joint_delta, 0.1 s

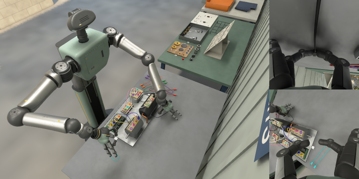R joints 79 85 -85 116 -47 10 -168, 521 -323 249, 40 49 -77, 42 -85 -32, 22, tips 0 -21 129, 23 101 131, 0 19 130, -23 103 129. L joints 74 8 -116 49 -65 -24 114, 666 222 -2, 28 42 -86, -90 42 -9, 6, tips 0 15 128, 23 -99 133, 0 -9 130, -23 -94 137. Torso joints 820. Base. Camera 905 -640 1247, -38 54 -75, 84 55 -4

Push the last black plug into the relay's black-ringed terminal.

R500500500500499500500499t500501500i500503498m500500500r500500500 L501495500493486506495494t500494497i500506505m500510495r500501501 B500500500
